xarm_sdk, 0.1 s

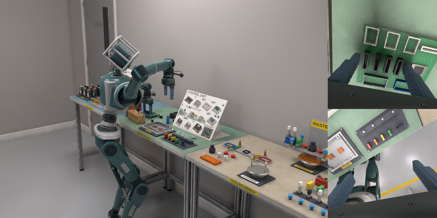R 301 -288 329, 0 0 -100, 0 -100 0, 110. L 337 361 33, 0 0 -100, 31 -95 0, 82. Base. Camera -421 -2356 880, 30 91 -28, 95 -32 0
right.set_servo_cartesian([300.7, -287.7, 329.1, -180.0, 0.0, 0.0])
right.set_gripper_position(850)
left.set_servo_cartesian([337.4, 361.2, 32.7, -179.8, 0.0, 18.0])
left.set_gripper_position(633)
base.move(0.0, 0.0, 0.0)

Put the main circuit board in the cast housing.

right.set_servo_cartesian([300.8, -287.7, 329.0, -180.0, 0.0, 0.0])
left.set_gripper_position(471)
base.move(-0.1, 0.1, 0.0)
